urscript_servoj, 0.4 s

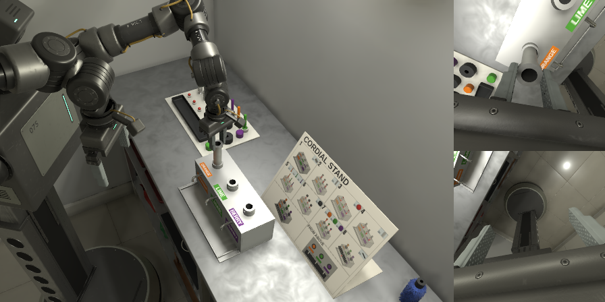R joints 162 17 -125 116 -48 57 -171, 381 -140 510, 0 0 -100, 0 -100 0, 110. L joints 110 30 -116 105 -70 13 129, 521 238 226, 0 0 -100, -56 -83 0, 34. Torso joints 847. Base. Camera 752 -681 1171, -15 68 -72, 98 21 0
servoj([2.8322, 0.2937, -2.1888, 2.0306, -0.8454, 0.9939, -2.9812]) # right
rq_move(0) # right
servoj([1.9285, 0.5298, -2.0311, 1.8317, -1.2288, 0.2288, 2.2480]) # left
rq_move(177) # left
set_torso([0.847])
set_base([0.000, 0.000, 0.0000])

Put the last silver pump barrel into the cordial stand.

servoj([2.8314, 0.2932, -2.1895, 2.0295, -0.8454, 0.9939, -2.9822]) # right
servoj([1.8940, 0.5280, -2.0375, 1.8270, -1.2131, 0.1959, 2.2465]) # left
rq_move(204) # left
set_base([0.000, 0.000, 0.0001])
